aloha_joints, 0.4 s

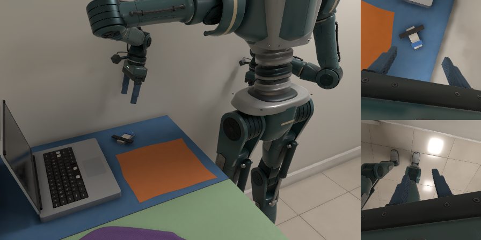R joints -20 12 -22 127 3 -103 5, 232 -162 833, 0 0 -100, 35 -94 0, 44. L joints 39 90 -70 129 57 -80 135, 274 425 948, -1 30 -96, 100 -4 -3, 92. Torso joints 508. Base. Camera -709 776 1426, 75 -44 -49, -50 -86 0
[0.687, 1.570, -1.226, 2.260, 0.998, -1.388, 2.357, 0.83, -0.352, 0.212, -0.378, 2.211, 0.056, -1.804, 0.085, 0.40, 0.508, 0.000, 0.000, 0.000]

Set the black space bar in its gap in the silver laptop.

[0.574, 1.660, -1.316, 2.143, 1.004, -0.996, 1.808, 0.30, -0.352, 0.212, -0.378, 2.211, 0.056, -1.804, 0.085, 0.40, 0.508, 0.000, 0.000, 0.000]
